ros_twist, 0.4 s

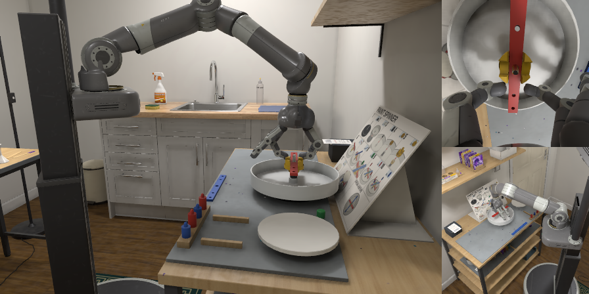R 610 -308 108, -3 0 -100, -84 54 3, 31, tips 0 -29 157, 30 124 157, 0 26 160, -30 123 158. Base. Camera 33 -1181 416, 34 91 -25, 93 -36 -2

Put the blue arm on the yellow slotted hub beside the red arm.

twist: {linear: {x: -0.083, y: 0.032, z: 0.068}, angular: {x: 0.00, y: 0.00, z: 0.00}}
gripper: {position: 0.027}
thumb: {thumb_x: 0.000, thumb_y: 0.000, thumb_z: 0.000}
index: {index_x: 0.000, index_y: 0.002, index_z: -0.004}
middle: {middle_x: 0.000, middle_y: 0.003, middle_z: 0.003}
ring: {ring_x: 0.000, ring_y: 0.000, ring_z: 0.000}
cmd_vel: {linear: {x: 0.000, y: 0.000}, angular: {z: 0.000}}
